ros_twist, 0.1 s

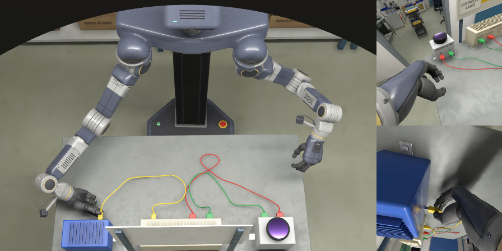R 585 -354 50, 40 90 -16, -20 -8 -98, 8, tips 15 33 124, 24 56 125, 6 56 126, -10 43 56, -22 42 51. L 399 399 149, 0 -37 -93, -100 0 0, 21, tips 15 -29 124, 24 -65 125, 6 -65 125, -10 -40 66, -22 -39 60. Base. Camera 1004 -3 1866, -40 0 -92, -1 100 0

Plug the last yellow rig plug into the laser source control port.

right_twist: {linear: {x: 0.012, y: 0.000, z: 0.002}, angular: {x: 0.00, y: 0.00, z: 0.00}}
right_gripper: {position: 0.000}
right_thumb: {thumb_x: 0.000, thumb_y: 0.000, thumb_z: 0.000}
right_index: {index_x: 0.000, index_y: 0.000, index_z: 0.000}
right_middle: {middle_x: 0.000, middle_y: 0.000, middle_z: 0.000}
right_ring: {ring_x: 0.000, ring_y: 0.000, ring_z: 0.000}
right_little: {little_x: 0.000, little_y: 0.000, little_z: 0.000}
left_twist: {linear: {x: 0.000, y: 0.000, z: 0.000}, angular: {x: 0.00, y: 0.00, z: 0.00}}
left_gripper: {position: 0.021}
left_thumb: {thumb_x: 0.000, thumb_y: 0.000, thumb_z: 0.000}
left_index: {index_x: 0.000, index_y: 0.000, index_z: 0.000}
left_middle: {middle_x: 0.000, middle_y: 0.000, middle_z: 0.000}
left_ring: {ring_x: 0.000, ring_y: 0.000, ring_z: 0.000}
left_little: {little_x: 0.000, little_y: 0.000, little_z: 0.000}
cmd_vel: {linear: {x: 0.000, y: 0.000}, angular: {z: 0.00}}
